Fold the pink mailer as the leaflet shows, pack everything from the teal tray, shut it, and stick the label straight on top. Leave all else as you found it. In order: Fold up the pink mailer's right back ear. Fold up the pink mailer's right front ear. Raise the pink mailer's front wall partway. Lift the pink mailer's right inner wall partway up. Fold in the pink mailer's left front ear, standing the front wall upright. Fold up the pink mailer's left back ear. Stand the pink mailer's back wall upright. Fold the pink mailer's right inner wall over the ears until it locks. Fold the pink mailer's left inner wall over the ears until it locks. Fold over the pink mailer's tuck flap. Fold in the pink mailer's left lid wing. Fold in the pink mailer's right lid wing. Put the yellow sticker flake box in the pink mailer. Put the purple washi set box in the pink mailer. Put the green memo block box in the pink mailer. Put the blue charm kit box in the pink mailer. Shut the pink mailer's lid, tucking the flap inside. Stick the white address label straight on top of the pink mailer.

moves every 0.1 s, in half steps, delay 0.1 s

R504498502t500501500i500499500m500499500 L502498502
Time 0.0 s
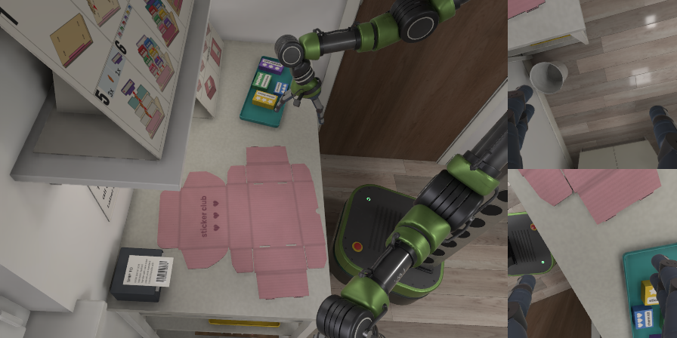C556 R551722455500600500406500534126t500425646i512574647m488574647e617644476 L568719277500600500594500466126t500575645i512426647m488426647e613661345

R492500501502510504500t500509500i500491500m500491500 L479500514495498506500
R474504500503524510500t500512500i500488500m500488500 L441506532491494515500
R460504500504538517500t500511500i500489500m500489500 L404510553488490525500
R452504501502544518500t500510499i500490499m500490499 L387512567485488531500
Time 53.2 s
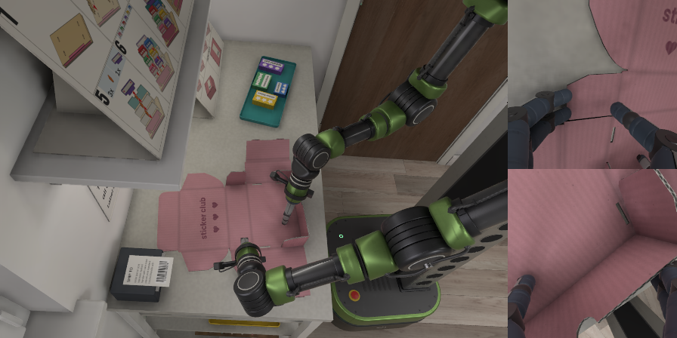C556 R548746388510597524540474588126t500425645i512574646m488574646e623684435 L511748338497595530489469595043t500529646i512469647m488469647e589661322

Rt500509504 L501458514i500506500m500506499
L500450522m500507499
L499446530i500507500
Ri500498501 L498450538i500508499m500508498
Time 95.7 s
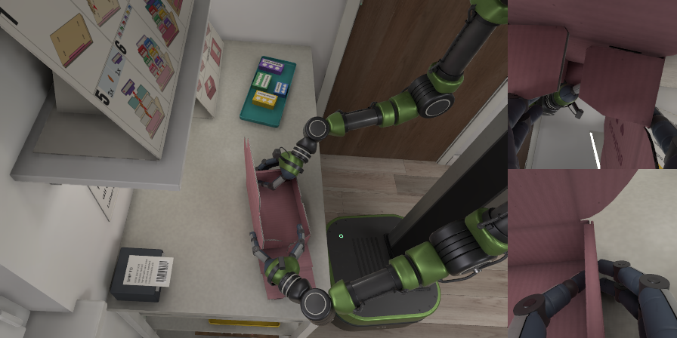C556 R521749406424564488484500599005t500491643i512512646m488512646e640686446 L532738355493524597401513490113t500566645i512436646m488436647e626682328

hold
hold
hold
R504520500
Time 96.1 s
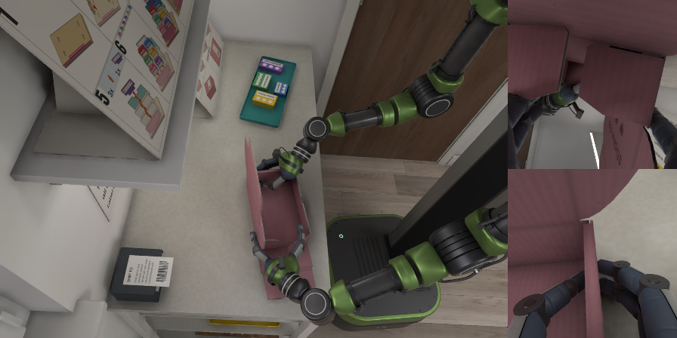C556 R521749406424564488484500599005t500490643i512512646m488512646e640686446 L532738355493524597401513490113t500565645i512436646m488436647e626682328

Rt500504498i500495498m500495498 L504504504
Rt500501500i500498500m500498500 L501492506
R504516500499498508500t500499500i500501500m500501500 L500480502
R502500500504502504500t500498500i500502500m500503500 L496470483
R502478500506504499500t500497500i500504500m500504500 L494466455m500499500
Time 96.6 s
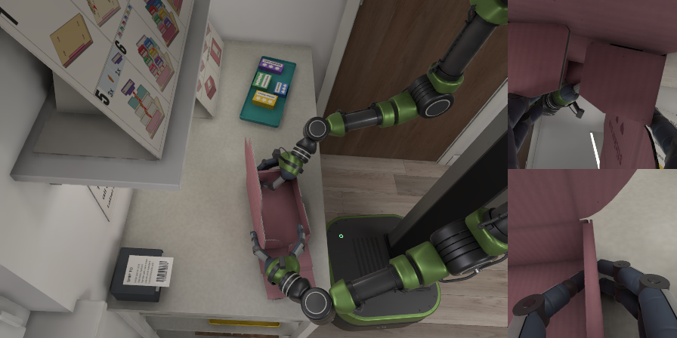C556 R521749406425565488484500599006t500489644i512513646m488513646e640687446 L532737356493524597401513490113t500566645i512436646m488436647e627683328

R504450502503500490500t500496500i500505500m500505500 L499466428t500501500i500499500
R508428503498496484500t500484501i500513500m500513500 L506470414500500502500t500502500
R510440503i500512500 L510480435500502502500
Rt500488501 L510490463
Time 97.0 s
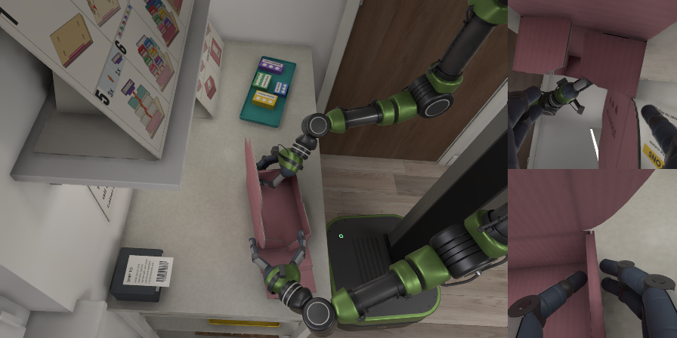C556 R521744406428569490484499599018t500483644i512518646m488519646e641687446 L531732347492524597401512489114t500566645i512435646m488435647e627683326

R506488503
R502496502
hold
hold
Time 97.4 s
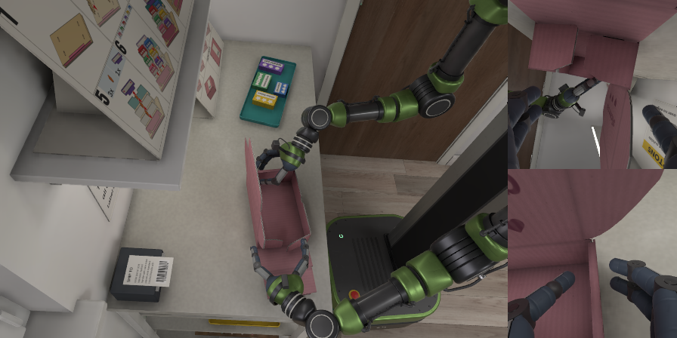C556 R522739406431571488483500599039t500472645i512527646m488527646e642687447 L533731342493524597401511490115t500567645i512435646m488435647e626682324

R517478492501500486500 L508504485493508509500
R530456481504500474500 L515508469484518519500
R543438474508498463500 L518512456477526526500
R545438470508500459500 L521516454475528528500
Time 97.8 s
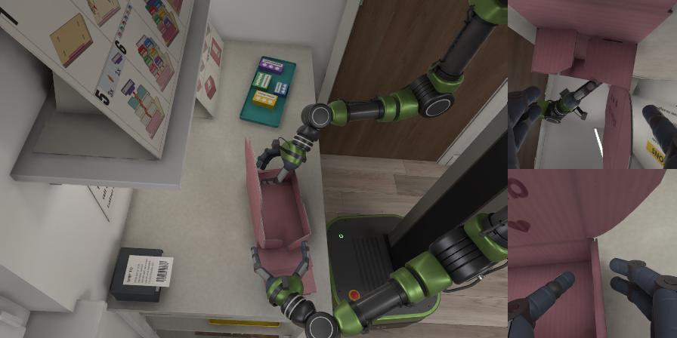C556 R524737405435575489483501599039t500471645i512528646m488527646e641687447 L533731340495527596400507493115t500567645i512435646m488435647e625681323

R550458457508500455500 L518514458475530530500
R549482446508500455500 L519512466477528530500
R538496455505500466500 L512506477484520523500
L509502489491512513500
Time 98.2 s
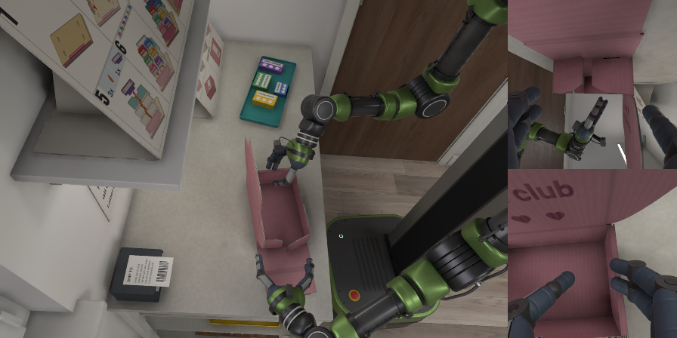C556 R532730399455589492483500599039t500471645i512528646m488527646e637686445 L536734333505540592401491509115t500567645i512435646m488435647e621679319

R511500491
R504500498500500498500
L502498502
hold
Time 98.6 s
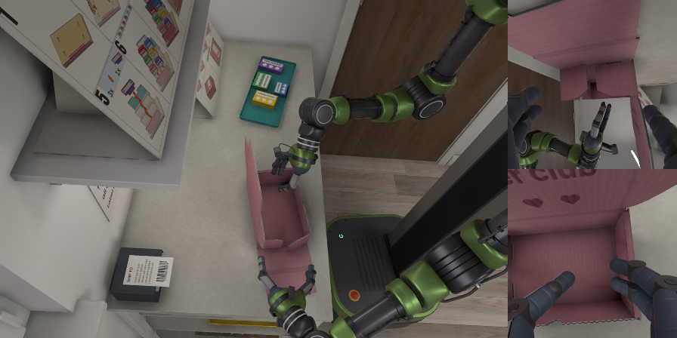C556 R535730395462592494483500599039t500471645i512528646m488527646e634686444 L537735331507544590402486515115t500567645i512435646m488435647e620679318

hold
hold
L504498502
L506498503
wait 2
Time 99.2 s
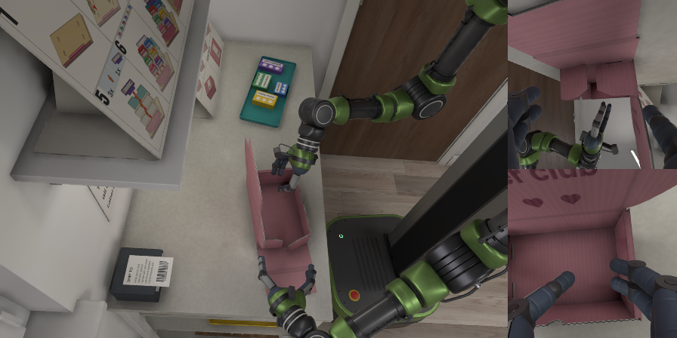C556 R535730395462592494483500599039t500471645i512528646m488527646e634686444 L537735331507544590402486515115t500567645i512435646m488435647e620679318

hold
R511526489501500486500 L508504501491508509500t500496500i500505500m500504500
R520554478505500472500 L514508499480518520500t500488500i500512500m500512500
R520576476506500462500 L518512498473526528500t500488500i500512500m500512500
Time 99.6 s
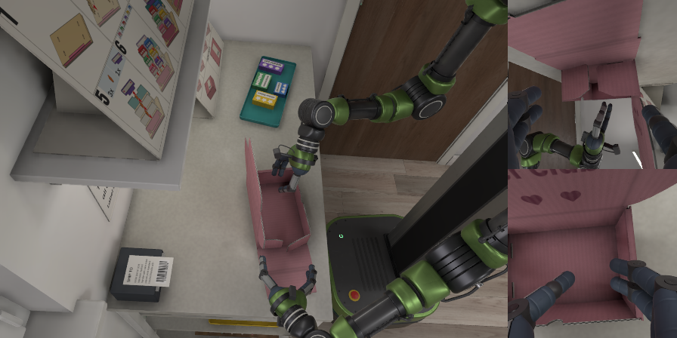C556 R535732394465594494483500599039t500471645i512528646m488527646e634686444 L538735331508546588403484517111t500565646i512437646m488437647e620679318

R516584483506500462500 L518514496471528529500t500488500i500512500m500512500
R507574493507502473500 L517514496471528529500t500488500i500512500m500512500
R504562498508502483500 L517512494473530532500t500488500i500512500m500512500
R502546500 L517510494473530532500t500488500i500512500m500512500
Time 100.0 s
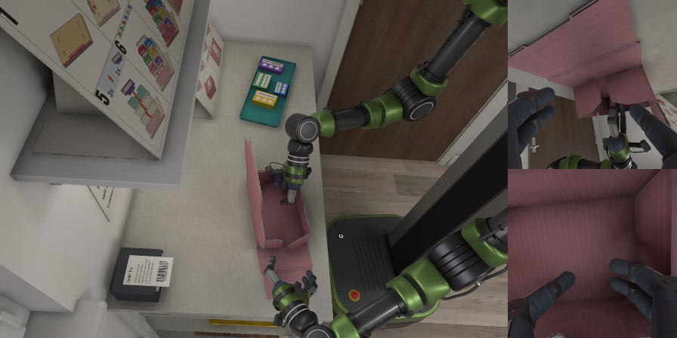C556 R538745392484599498484499599039t500471645i512528646m488527646e626685441 L541738330512561578410473535080t500549646i512452646m488452647e622680320

R504534502 L515508491473530532500t500488500i500512500m500512500
R502528502 L513506491473530532500t500488500i500512500m500512500
R502524502 L511504489473532532500t500488500i500511500m500512500
Rm500500501 L509504489475532530500t500492498i500506499m500506499
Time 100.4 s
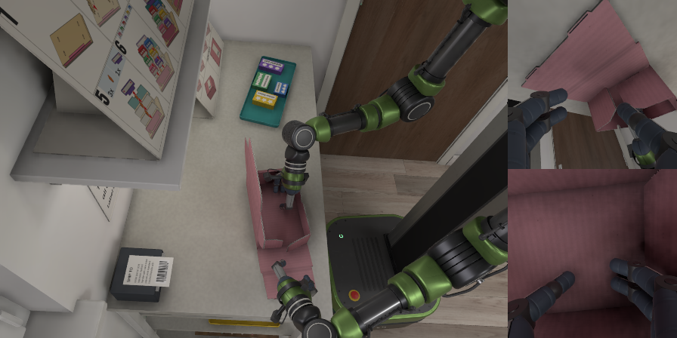C556 R538750392486599500484498599039t500472645i512528646m488528646e623684440 L543740328512574566423465554053t500535646i512466647m488466647e623681321

Rt500499501 L507504489475532530500t500497500i500502500m500502500
L503504488477532530500t500493498i500505499m500505499
R502518502t500498501m500500502 L503502488477532530500t500484496i500513498m500513498
L501498486477534530500t500498500i500502500m500502500
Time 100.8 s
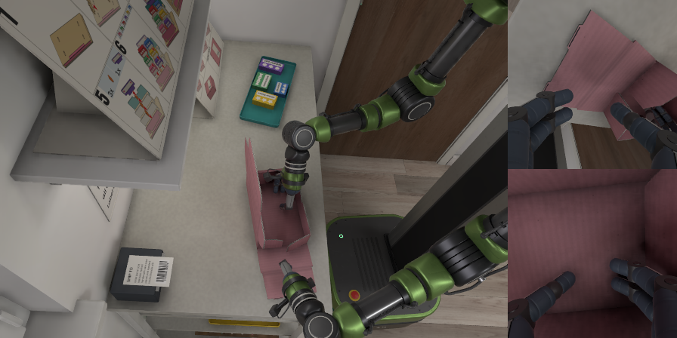C556 R538750392486599500484498599039t500472645i512528646m488528645e623684439 L544741326509584553441462571039t500527644i512472646m488472646e624681322

L503496486477534530500t500505502i500498501m500498501
L501494488477534530500
Rt500497501m500500502 L501492488479534530500
Rt500497502m500500503 L501490490479536530500
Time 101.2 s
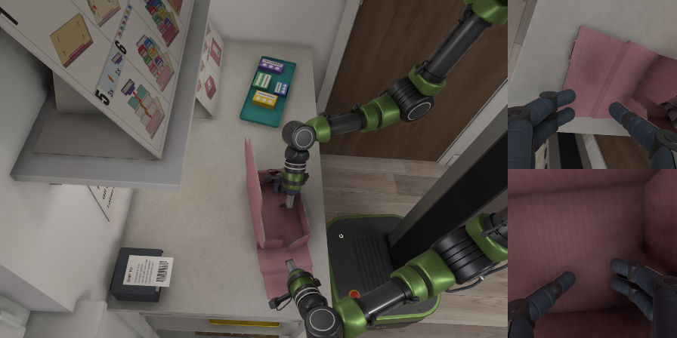C556 R538750392486599500484498599039t500472645i512528646m488528646e623684439 L544740323503592540462464585038t500528645i512473646m488473647e625682323

L499492490481534528500
L499506494486526521500
L498522498
Rt500496501 L498524500
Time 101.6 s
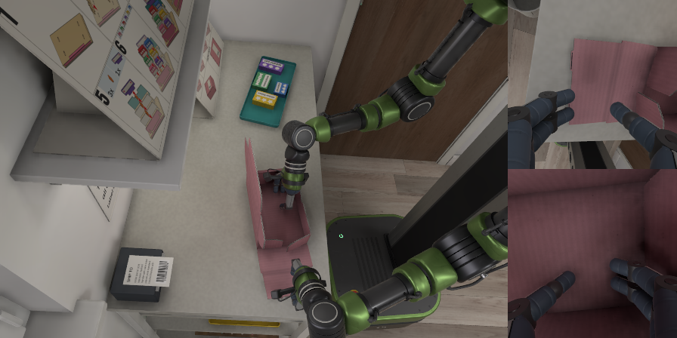C556 R538750392486599500484498599039t500472646i512528646m488528647e623684439 L544740322495595531483469593040t500529646i512472647m488472647e627682325

hold
L500506500
hold
Rm500501502
Rt500496501
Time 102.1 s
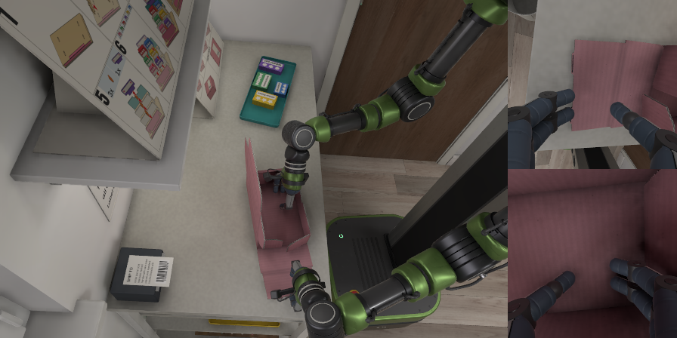C556 R538750392486599500484498599039t500472646i512528646m488527647e623684439 L544743322495595531484469594040t500529646i512472647m488472647e627682325

Rt500495501
hold
R502520502m500502502 L498500500
hold
hold
L498500500
Rt500495501
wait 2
R502524502m500503501 L500518500
R502526502t500494501 L502534502
Rm500503502 L502540502
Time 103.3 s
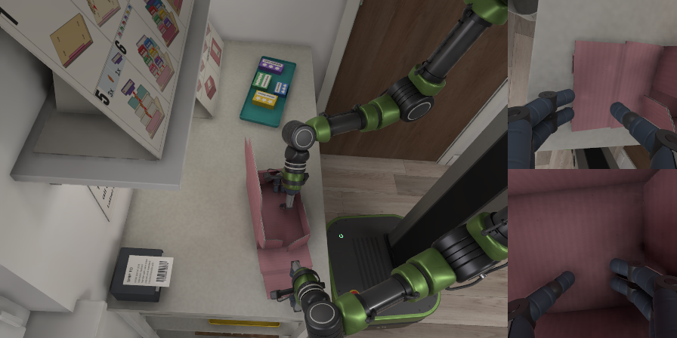C556 R538750392486599500484497599039t500471645i512528646m488527646e623684439 L544743321495595531484469594040t500529646i512472647m488472647e626682324

Rm500503502 L500532504
L497520508
L497510512
L496504516
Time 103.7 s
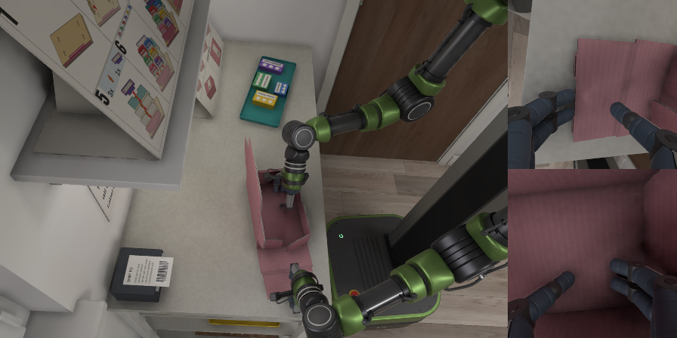C556 R538750392486599500484498599039t500471645i512528646m488528646e623684439 L544748322495595531484469594040t500529646i512472647m488472647e626682324

L496502518
Rm500504503 L497500514
Rt500493502 L497498510
L497492506i500502500
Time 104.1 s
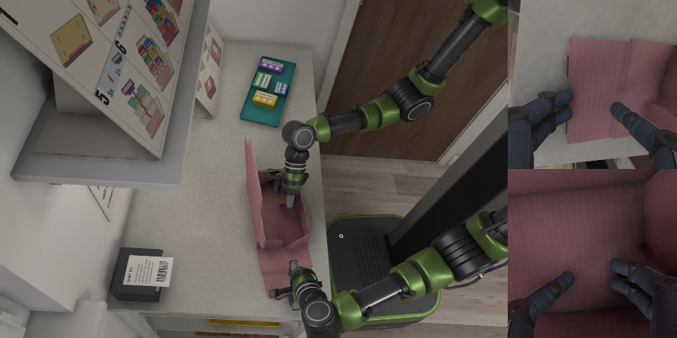C556 R538750392486599500484498599039t500472645i512528646m488528646e623684439 L544749324495595530484469594042t500529646i512470647m488470647e626682325

L497484506m500503500
L497474508i500504499m500504499
L497466512i500505499m500505499
L496460516
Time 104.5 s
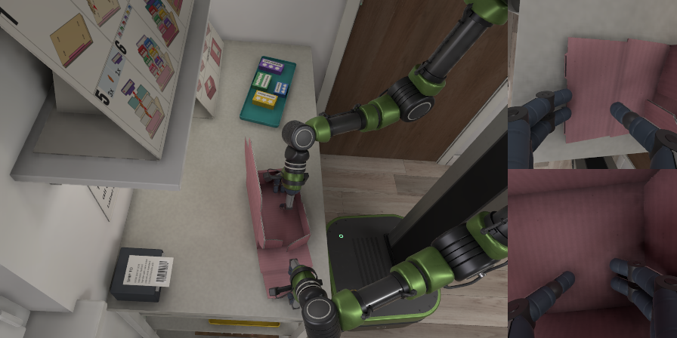C556 R538750392486599500484498599039t500472645i512528646m488528646e623684439 L544747324495595530484469594043t500529646i512469647m488469647e626682325

Rt500492502 L496458522i500507499m500507499
Rm500504503 L495458528
L495462534i500508499m500508499
L492466539i500509498m500509498
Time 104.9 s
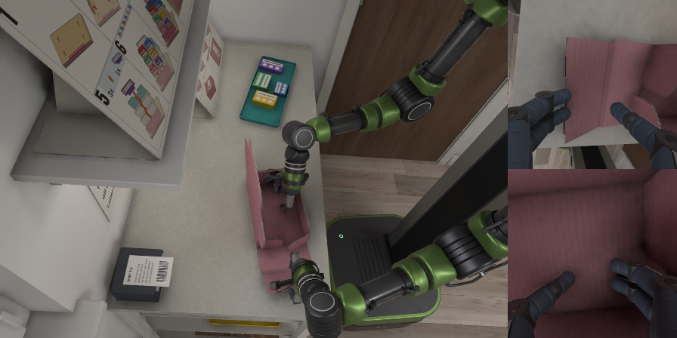C556 R538750392486599500484498599039t500472645i512528646m488528646e622684439 L543740326495595530484470594044t500529646i512468647m488468647e628683326

Rm500505503 L492470545m500510498
L491476547i500509498
Rt500491502 L491484547i500508499m500509499
L492490543
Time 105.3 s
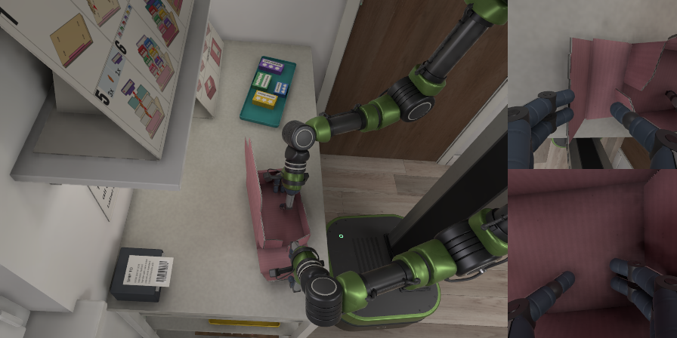C556 R538750392486599500484497599039t500472645i512528646m488528646e622684439 L542734332495595529484470594039t500529646i512473646m488473646e629683328

L493494533m500503500
L497488514i500498501m500497501
L501482488i500495501m500494501
Rm500507503 L506488456i500494501m500494501
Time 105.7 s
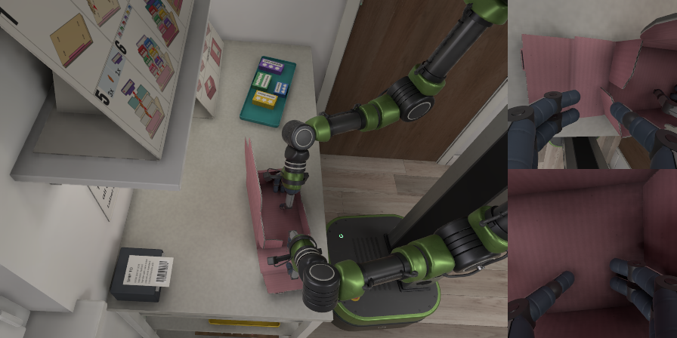C556 R538750392486599500484498599039t500471646i512528646m488527646e623684439 L541732338495595530484469594034t500529646i512478645m488478646e629683330

L510500433
L511522431
Rm500508503 L508540440
L507552452
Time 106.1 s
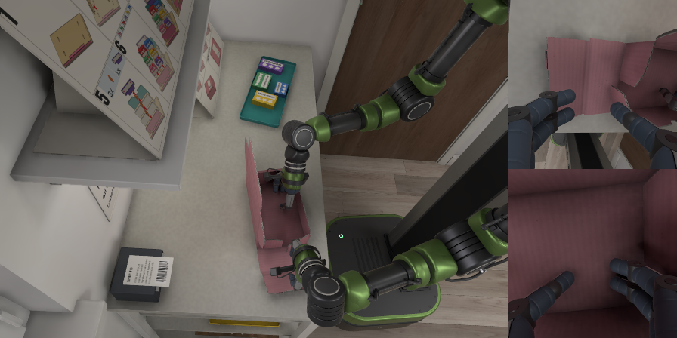C556 R538750392486599500484498599039t500471646i512528646m488527646e623684439 L543731330495595531484469594039t500529646i512473646m488473646e629683327

L504554458
Rm500508503 L503540472
L502522484
Rm500509503
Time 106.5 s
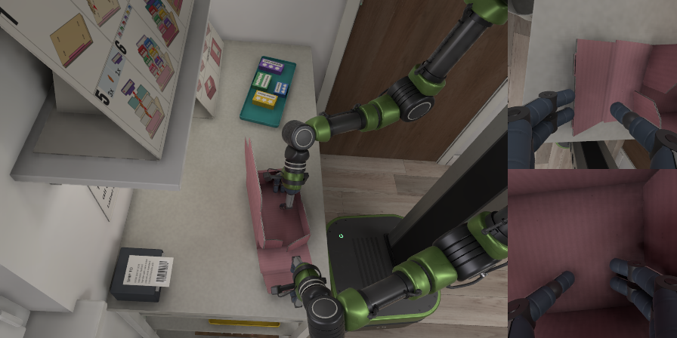C556 R538750392486599500484498599039t500471646i512528646m488527646e623684439 L544739322495595531484469594040t500529646i512472646m488472646e627682325

hold
hold
L498532502
L497558508
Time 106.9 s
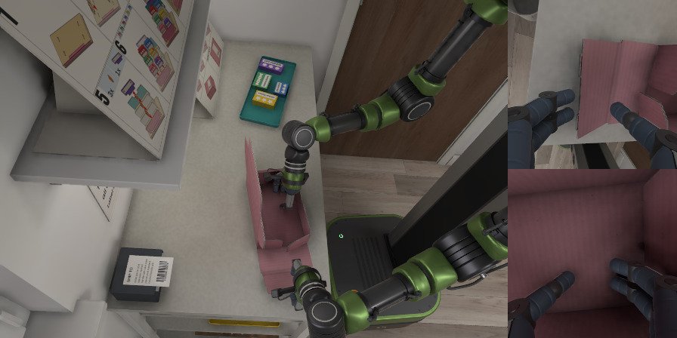C556 R538750392486599500484498599039t500471646i512528646m488527646e623684439 L544740322495595531484469594040t500529646i512472646m488472646e627682325

Rt500491502 L493556527506500501500
Rm500510503 L489534551512500501500
L485510573518498504500
L486498583520498506500
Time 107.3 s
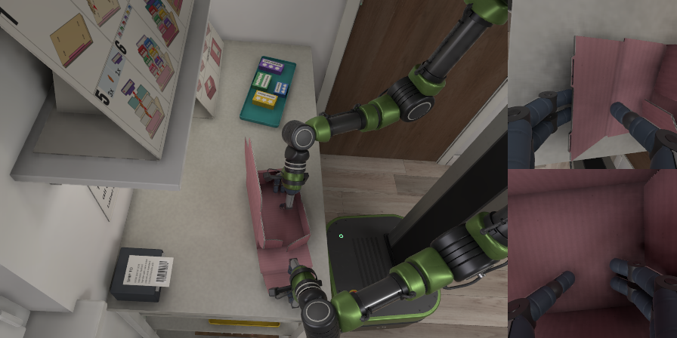C556 R538750392486599500484498599039t500472646i512528646m488528646e623684439 L543748326495594534485466593040t500529646i512472646m488472646e626682325

L491480567519500512500
Rt500490502 L496462546518500518500
Rm500510503 L499448532518502524500
L501440530516502526500
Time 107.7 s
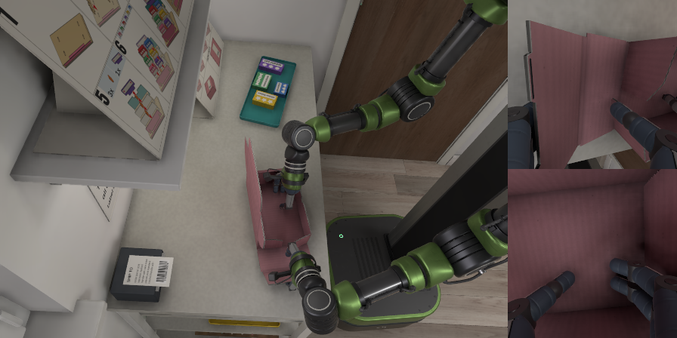C556 R538750392486599500484498599039t500472646i512528646m488528646e623684439 L542744337488589543487455589042t500529646i512470647m488471647e628683327

L500440538515502528500i500503500
R502526502m500510503 L497442548515502528500m500503500
L497450556515504528500i500505500
Rt500489501 L494458560513504527500i500508499m500508499
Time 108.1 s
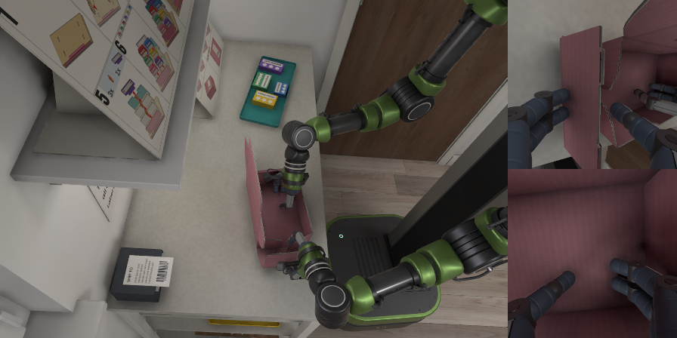C556 R538750392486599500484498599039t500472646i512528646m488528646e623684439 L542735342476583550495447585046t500529646i512467648m488465648e635685330

L494470564512504521500m500511499
L492476560i500502499m500512498
L492454543504502504500i500499500m500510498
L494428522498500498500i500498500
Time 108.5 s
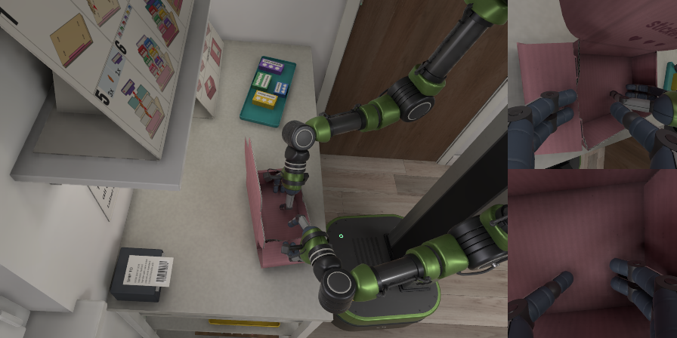C556 R538750392486599500484498599041t500470645i512528646m488528646e622684439 L541729352468577555503442582038t500529646i512474646m488473646e639685332

L497412494495498491500
Rt500492502m500511503 L499418470493496485500m500497501
L503446450493498485500m500495501
L506474440495498491500m500495501
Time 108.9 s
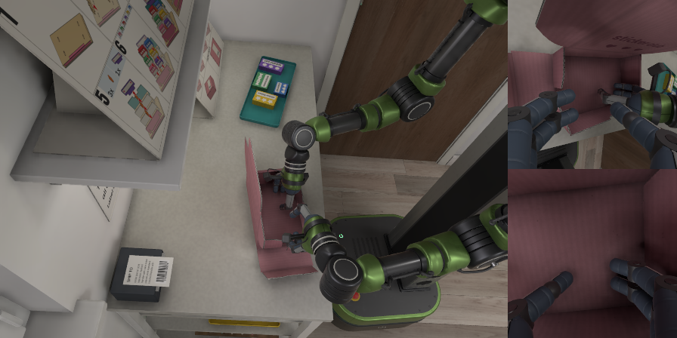C556 R538750392486599500484498599041t500469645i512528646m488528646e622684439 L541716351471580553499445583038t500529646i512472647m488476646e639686333

Rt500492502 L508496434496500498500
Rt500493502 L510508433
Rm500511503 L509522433
L505534432
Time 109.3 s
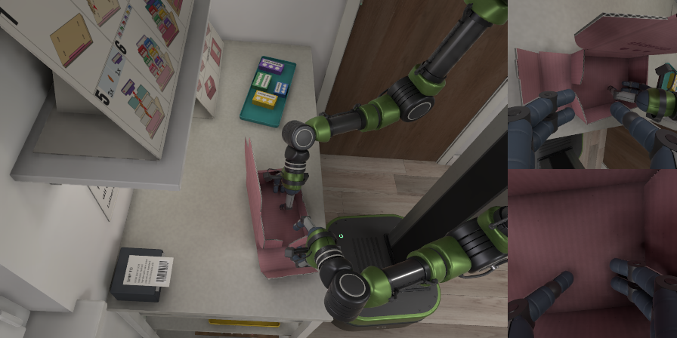C556 R538750392486599500484498599041t500470646i512528646m488528646e623684439 L542715341472581551498446584039t500529646i512472647m488473646e637685331

L503542432502500498500m500499500
L499546432
Rt500493501 L493554429502500496500
L487562426502500496500
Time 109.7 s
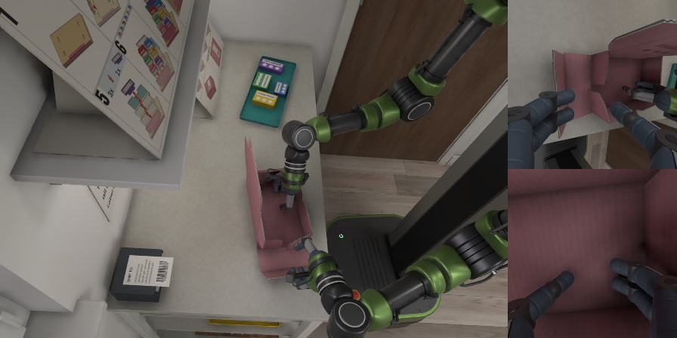C556 R538750391486599500484498599041t500470646i512528646m488528646e623684439 L543721330473581552498445584040t500529646i512472647m488472646e634684327

L481570424502500496500
L481568426502500496500
Rt500494501 L485550446
hold
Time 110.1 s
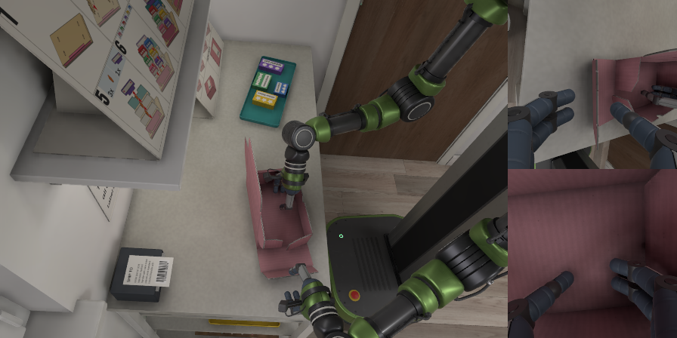C556 R538750391486599500484498599041t500470645i512528646m488528646e623684439 L540732317474580554497443582040t500529646i512472647m488472646e627682320

hold
hold
L498500502
Rt500494502m500510503
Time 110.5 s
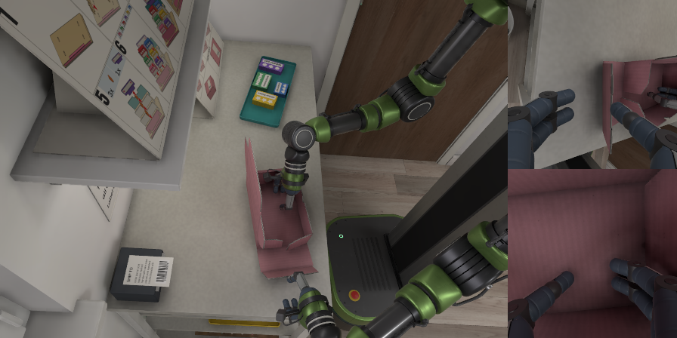C556 R538750391486599500484498599040t500470645i512528646m488529646e622684439 L540734315475580554497444583040t500529646i512472647m488472646e624680318

L496516498498500500500
R502528504 L495542493494500499500
Rm500509503 L494562497490500499500
L493568513488498499500
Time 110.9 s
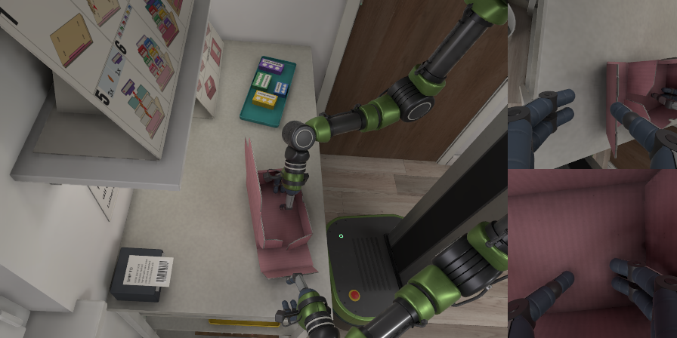C556 R538750391486599500484498599040t500471646i512528646m488529646e622684439 L540737314475581553497445583040t500529646i512472647m488472646e623680317

L490556537490498499500
L488536563492498501500
L487514575499500506500
L487496575507502513500
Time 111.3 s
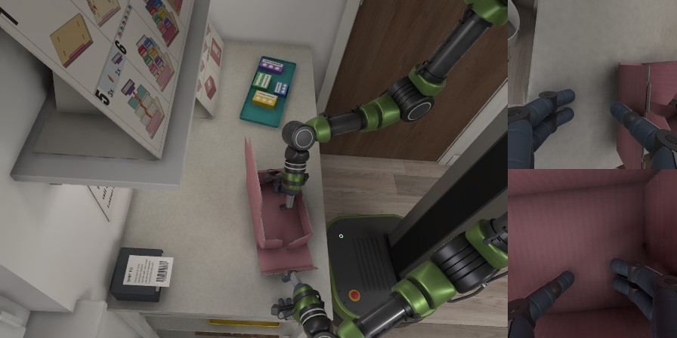C556 R538750391486599500484498599040t500471646i512528646m488529646e622684439 L538746320474584548496449586040t500529646i512472647m488472646e623680319

Rm500508503 L486482567514504519500
L486470561517506528500
L486466557519508532500
L486464557517508536500
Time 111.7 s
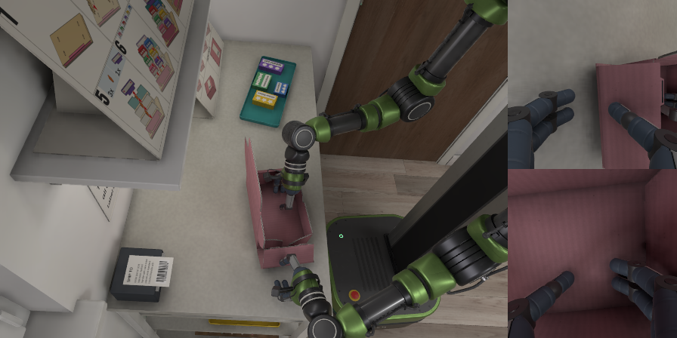C556 R538750391486599500484498599040t500471646i512528646m488529646e622684439 L536742331466577554504444582037t500526645i512472647m488472646e626682323

L484468557512508537500t500504500
Rt500494501 L484474559508506537500
L486482563507506531500t500504500
Rm500507503 L486486567504504520500t500503501
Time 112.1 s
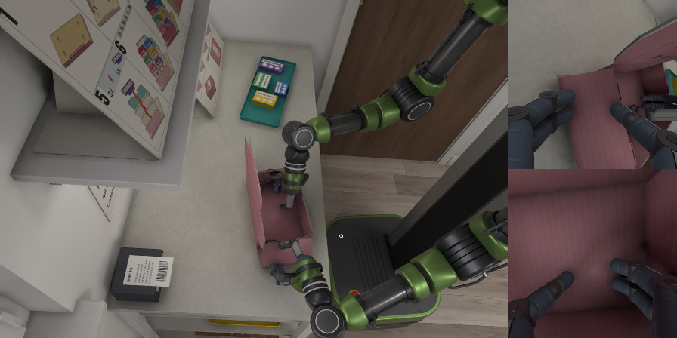C556 R538750391486599500484498599040t500471646i512528646m488529646e622684439 L534737340454565561519441578040t500529645i512472647m488471646e629683326

L488492567499500510500t500501500
L488498561494496503500t500499500m500503500
L493502552486490499500
L498508538476484498500m500502501
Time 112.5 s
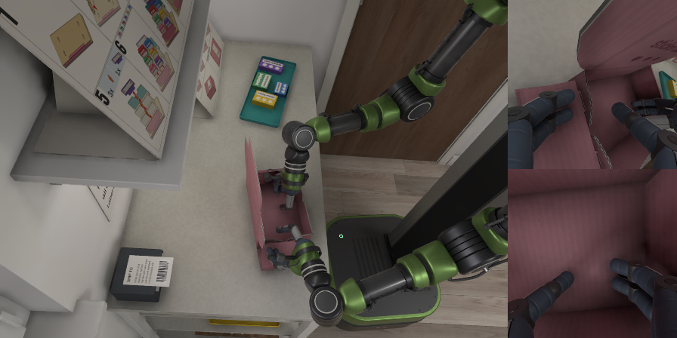C556 R538750391486599500484498599041t500470645i512528646m488528646e622684439 L532735350450563560523443579041t500530645i512472647m488471646e632684329

L500512526468480495500m500502501
L498512518464476495500
L494512516460474494500
L493512513460474494500
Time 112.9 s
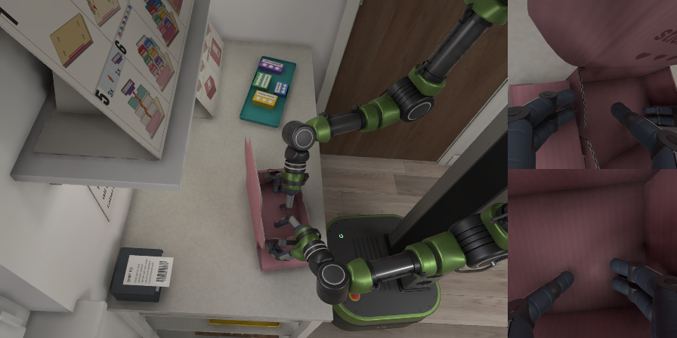C556 R538750391486599500484498599041t500470645i512528646m488528646e622684439 L532737354447573542512457590040t500530645i512472647m488473647e640686333

Rt500495501 L493514511459474492500
L491516509459474492500m500499500
Rt500496502m500507504 L491518509458474494500
L491518509458474494500m500498500
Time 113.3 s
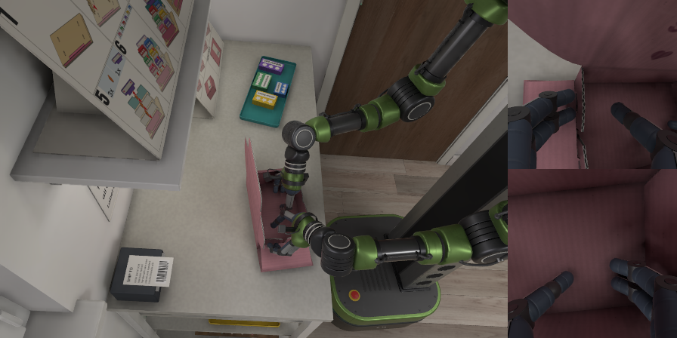C556 R538750392486599500484498599041t500470645i512528646m488528646e622684439 L531739355446583516497479598039t500530645i512472647m488474647e646686336

L491518507460474494500m500497500
L491518507464476495500
L491516505472482497500m500497500
Rt500497501 L494510503484488498500
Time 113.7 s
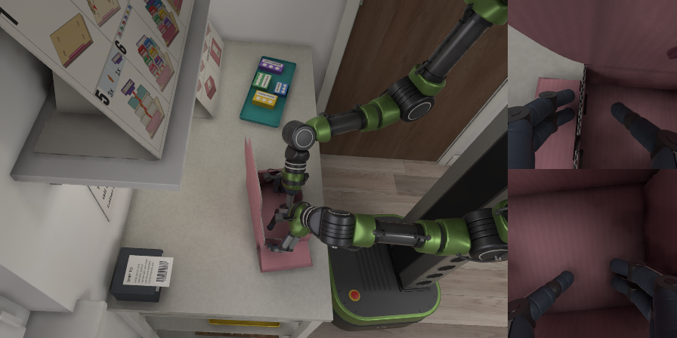C556 R538750392486599500484498599040t500470646i512528646m488528647e622684439 L530742355448585490483501599040t500530645i512472647m488473646e647686337

hold
Rm500508502
Rt500497500
hold
hold
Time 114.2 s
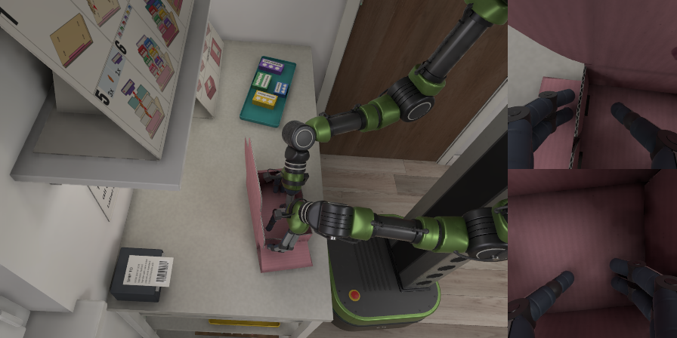C556 R538750391486599500484498599040t500471646i512528646m488529647e622684439 L530743355449584484479506598041t500530645i512472647m488471646e646686337

Rm500507503
Rt500497501 L496504500
hold
Lm500500501
L496504500
Rm500506503 Lm500501501
Rt500498501
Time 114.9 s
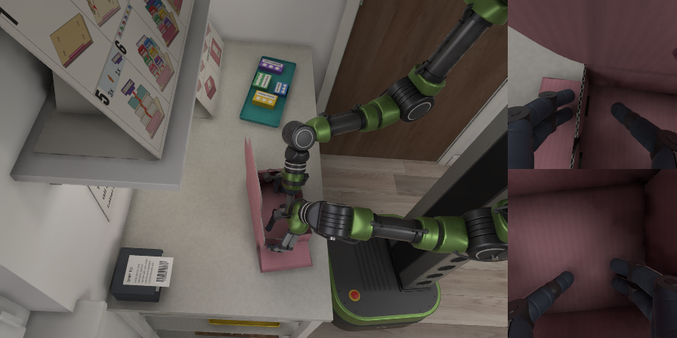C556 R538750391486599500484498599041t500470645i512528646m488529646e622684439 L529743355449585484479506598041t500530645i512472647m488471647e646686337

Lm500501500
L498506502500500502500t500496500i500504500m500505500
L499516508499500512500i500505500m500506499
L503526512496500522500t500496500i500505500
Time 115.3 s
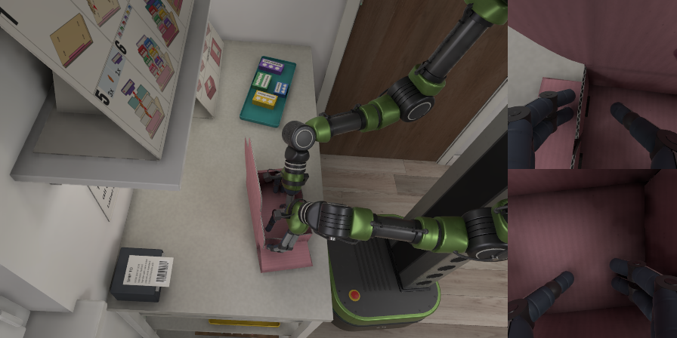C556 R538750391486599500484498599040t500470645i512528646m488529646e622684439 L529743355448584484479506598038t500528645i512474647m488472647e646686337

L505534511497502528500t500496500i500505500m500506499
L506534503500504526500t500496500i500505500m500506500
L505526494506508519500t500496500i500505500
Rt500498502 L501516488515512513500t500496500i500505500m500505500
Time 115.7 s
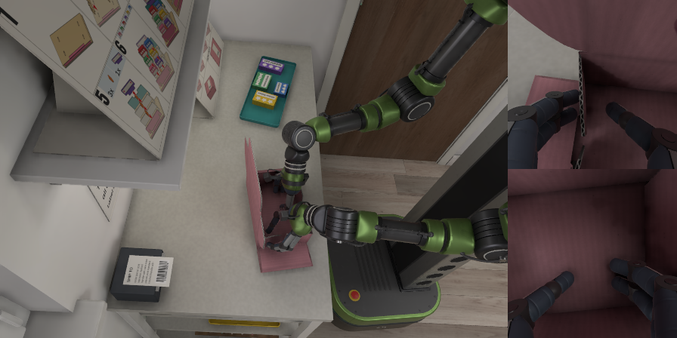C556 R538750391486599500484498599040t500470645i512528646m488529646e622684439 L530747357437576484480504598028t500523645i512480647m488477647e651687337

L501508486521518508500t500496500i500505500m500505500
Rm500505504 L499506486526522504500t500496500i500505500m500505500
L497506488528526505500t500496500i500505500
Rt500498501m500505503 L497506492530526505500t500496500i500505500m500504501
